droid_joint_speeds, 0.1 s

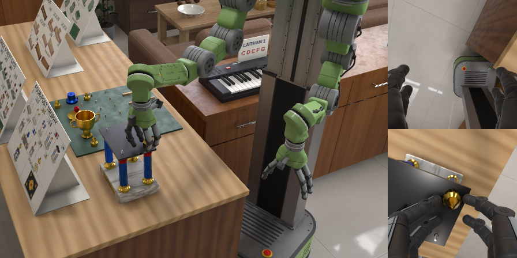R joints -2 20 49 40 125 141 38, 606 -178 974, -2 0 -100, 1 100 0, 32, tips 18 -24 147, 18 24 147, -18 24 147, -18 -24 146. L joints 10 -33 58 88 118 150 -162, 384 252 908, 0 0 -100, 0 -100 0, 126, tips 18 74 147, 18 -74 147, -18 -74 147, -18 74 147. Torso joints 764. Base. Camera 1532 731 1956, -65 -49 -58, -63 78 4

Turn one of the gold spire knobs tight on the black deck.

[-0.08, -0.15, 0.38, -0.32, 0.11, -0.19, -2.04, 0.74, 0.000, 0.000, 0.000, 0.000, 0.000, 0.000, 0.000, 0.000, 0.000, 0.000, 0.000, 0.000, 0.00, 0.00, 0.00, 0.00, 0.00, 0.00, 0.00, 0.00, 0.000, 0.000, 0.000, 0.000, 0.000, 0.000, 0.000, 0.000, 0.000, 0.000, 0.000, 0.000, 0.000, 0.000, 0.000, 0.00]
